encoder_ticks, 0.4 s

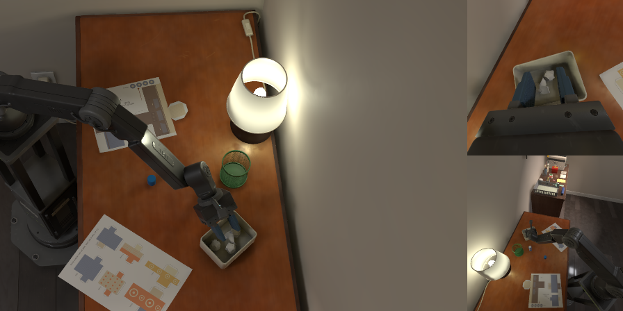R joints -19 61 84 -114 29 -41, 641 157 845, 77 -20 -61, -25 -97 0, 38. Camera 848 -319 2462, -19 37 -91, 78 62 9
1832,2747,3004,746,2374,1582,38

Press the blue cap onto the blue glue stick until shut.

1817,2610,3244,577,2424,1762,38
